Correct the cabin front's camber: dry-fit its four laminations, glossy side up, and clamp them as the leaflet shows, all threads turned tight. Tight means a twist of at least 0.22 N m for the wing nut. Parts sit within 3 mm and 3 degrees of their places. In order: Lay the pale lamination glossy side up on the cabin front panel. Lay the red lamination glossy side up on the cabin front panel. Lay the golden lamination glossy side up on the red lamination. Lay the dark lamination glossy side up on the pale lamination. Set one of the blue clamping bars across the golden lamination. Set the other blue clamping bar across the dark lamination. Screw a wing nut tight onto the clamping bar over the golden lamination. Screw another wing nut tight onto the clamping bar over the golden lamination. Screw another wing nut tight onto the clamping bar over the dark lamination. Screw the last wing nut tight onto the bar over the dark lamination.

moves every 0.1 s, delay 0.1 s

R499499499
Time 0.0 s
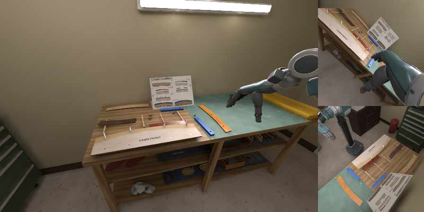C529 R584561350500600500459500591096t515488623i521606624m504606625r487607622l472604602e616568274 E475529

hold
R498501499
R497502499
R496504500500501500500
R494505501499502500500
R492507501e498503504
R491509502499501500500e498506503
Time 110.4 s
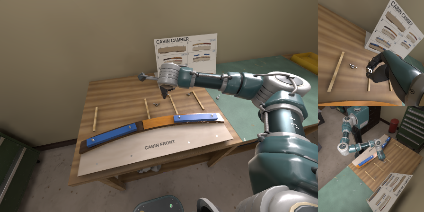C550 R510610361499600501512499599007t514534625i523553625m506558626r490541557l479540552e588558311 E487550

R528501453500515499500r500502499l500501499
R523501460499511499500
R519501467499508499500
R513500476
R509500482500502500500
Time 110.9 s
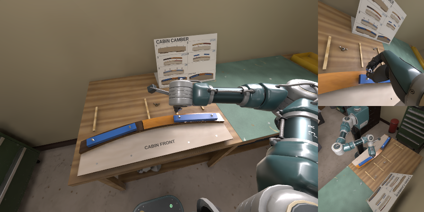C550 R523610339500600501534499594006t514534625i524553625m506558625r490543556l478542551e597559304 E487550

R504500490500501500500
hold
hold
hold
hold
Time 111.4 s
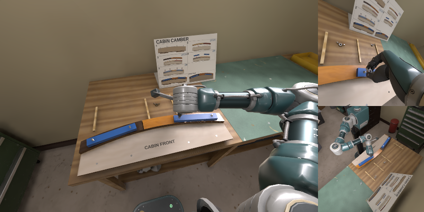C550 R526610335500600501536499593006t514534625i524553625m506558625r490543556l478542551e599559302 E487550

R500499499
hold
hold
hold
R497504500499500499500e498498502
R495508500499500498500
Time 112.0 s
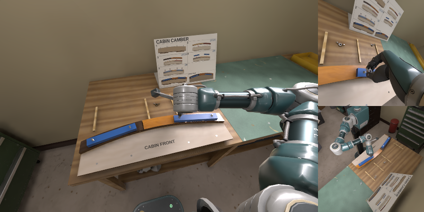C550 R526610335500600501536499593006t514534625i524553625m506558625r490543556l478542551e600559302 E487550

R495509500
R497508499
R500505499
R501504499t500515495i499495498m500490495
R501503500
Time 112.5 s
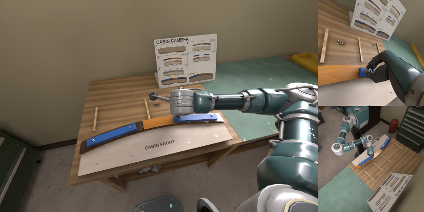C550 R525614336501600500536499593006t514534625i524553625m506558625r490543556l478542551e598560303 E487550

R501503500
R500503499
R499504499
R499504499
hold
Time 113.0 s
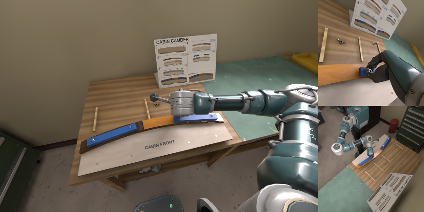C550 R525617336501600500536499593006t513534625i524552625m506557625r490543556l478542551e598561303 E487550

hold
R500501499
R499503499
R499504499
R500504499
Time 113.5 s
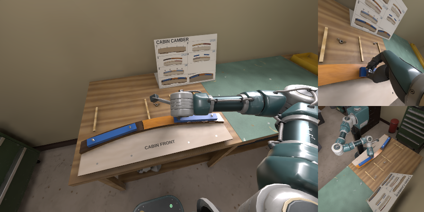C550 R525617336501600500536499593006t513533625i524552625m506557625r490543556l478542551e598562303 E487550

R500503499t501517495i499498499
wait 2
R499502499t501509498i500499500m500495498
R499500499t500501500i501500500m500499500
R499499499t500499500i500501500m500501500
R499499499t500499500i500502500m500502500
R497498499500498501500t500498500i500503500m500503500
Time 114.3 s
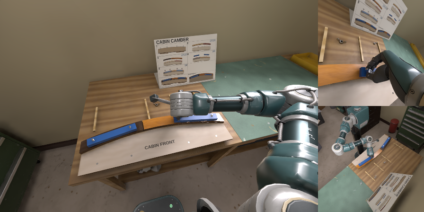C550 R525617336501600500536499593009t513531625i524552625m506557625r490543556l478542551e598562303 E487550

R494497500500497501500t500498499i500503500m500503500
R491496507500496501500t501494499i500511500m500508500r500500503l500499503
R490497516500496501500t502490499i500517501m500513500r500499504
R498498523500495500500t502492500m500510501r500497505l501498506
R509499523500495500500r500498505l500499504
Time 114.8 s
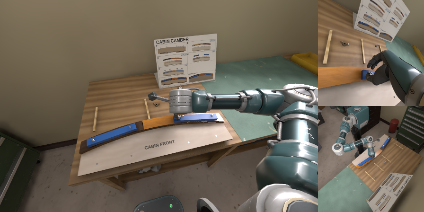C550 R522616339500600500531500595025t513525624i524563625m506566625r490542558l478541553e597562304 E487550

R520499516501496500500i500503500m500502500r500500504l500500503
R525500506501496501500t501504500r500501503l500500502
R522500493500496500500t500506499r500500502e523493477
R516500482500496500500t497506499r500500502e519494479
R503500475500496500500t495503499l501500501e511498487
